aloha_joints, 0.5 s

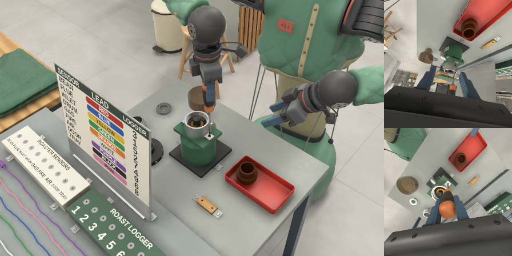R joints 132 29 -116 106 124 -79 109, 691 -35 303, 0 0 -100, 68 73 0, 28. L joints 131 57 -125 126 -46 39 142, 625 124 240, 7 -71 -70, 99 10 0, 56. Torso joints 512. Camera 1343 394 989, -55 -42 -72, -56 83 -5
[2.287, 0.995, -2.175, 2.195, -0.799, 0.686, 2.471, 0.51, 2.297, 0.499, -2.021, 1.849, 2.161, -1.371, 1.897, 0.26, 0.512]

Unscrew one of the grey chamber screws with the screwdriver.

[2.286, 0.993, -2.175, 2.194, -0.799, 0.686, 2.472, 0.51, 2.300, 0.498, -2.035, 1.856, 2.158, -1.351, 1.965, 0.00, 0.512]
